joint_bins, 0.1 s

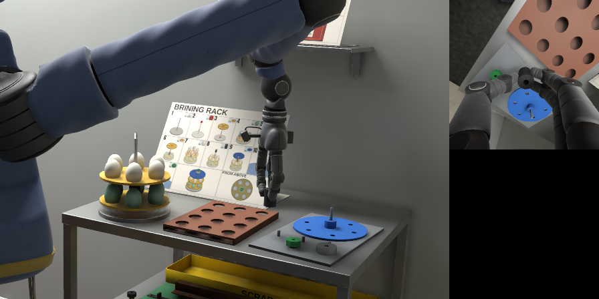R joints 120 29 -119 107 -70 20 100, 743 -124 927, 1 0 -100, 42 91 1, 20, tips 0 -21 176, 15 20 177, -15 22 178. Torso joints 563. Base. Camera -305 -1405 1358, 56 80 -20, 82 -57 4

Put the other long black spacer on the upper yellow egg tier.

130 123 132 131 127 130 131 8 128 129 128 128 128 128 128 128 128 128 128 128 128
